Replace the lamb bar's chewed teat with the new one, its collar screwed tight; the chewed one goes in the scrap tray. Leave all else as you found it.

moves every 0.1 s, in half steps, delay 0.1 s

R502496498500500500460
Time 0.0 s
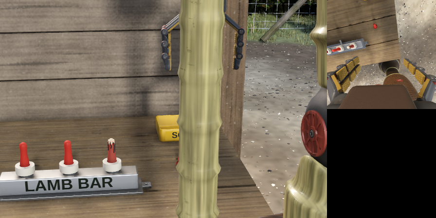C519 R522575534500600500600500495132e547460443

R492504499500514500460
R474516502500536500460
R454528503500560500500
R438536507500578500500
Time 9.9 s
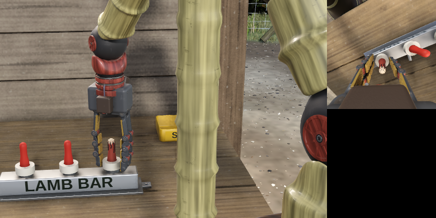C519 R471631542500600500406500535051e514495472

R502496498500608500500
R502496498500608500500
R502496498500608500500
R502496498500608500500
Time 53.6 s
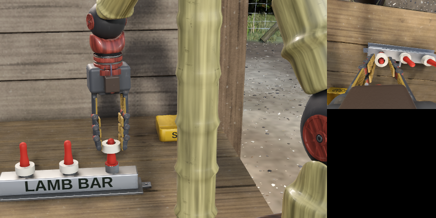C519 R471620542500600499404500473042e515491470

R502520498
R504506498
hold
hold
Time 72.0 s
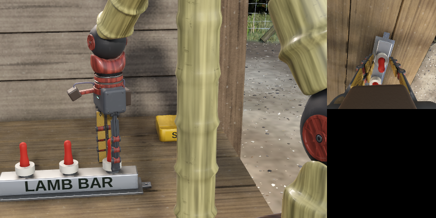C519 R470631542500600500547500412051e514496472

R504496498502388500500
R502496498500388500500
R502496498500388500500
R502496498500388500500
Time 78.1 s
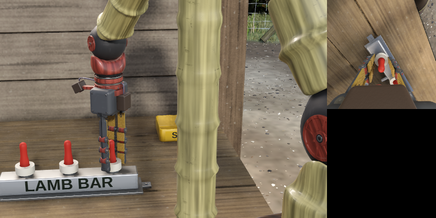C519 R471631542500600500461500408042e514496472

hold
hold
hold
hold
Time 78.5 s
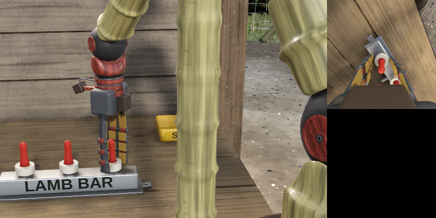C519 R471632542500600500460500408053e514496472

R500480498500500500524
R500454498
R502420498
R504398498
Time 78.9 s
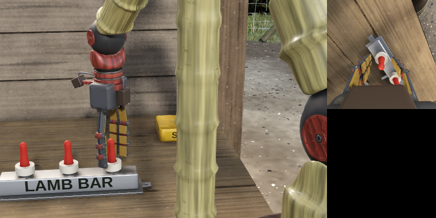C519 R470626542500600500460500408070e514494471

R504390496
R505398490
R514416477
R525432460
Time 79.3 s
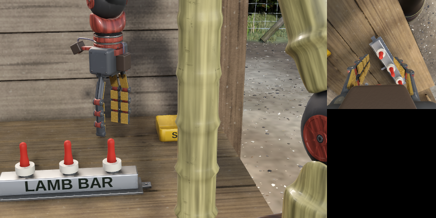C519 R471606541500600501460501408080e518484464

R533448451
R531462454
R522476468
hold
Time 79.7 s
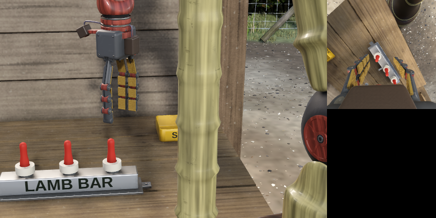C519 R477597532500600501460501408080e524474455

hold
hold
hold
hold
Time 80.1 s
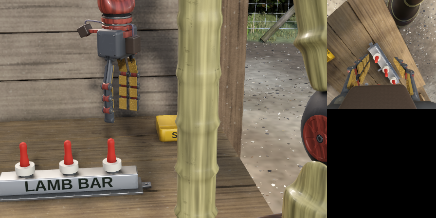C519 R477597532500600500460500408080e524474454

hold
R504496496
R504496496
hold
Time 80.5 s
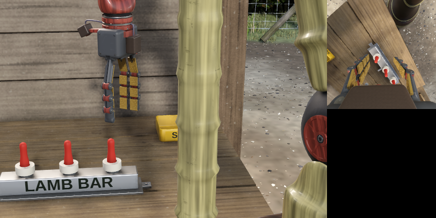C519 R477596531500600500460500408080e525473454

hold
hold
hold
hold
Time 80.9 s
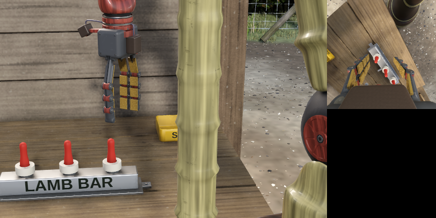C519 R477596531500600500460500408080e525473454

hold
hold
hold
hold
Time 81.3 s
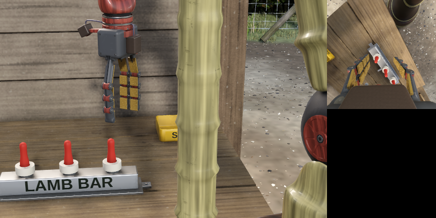C519 R477596531500600500460500408080e525473454

done
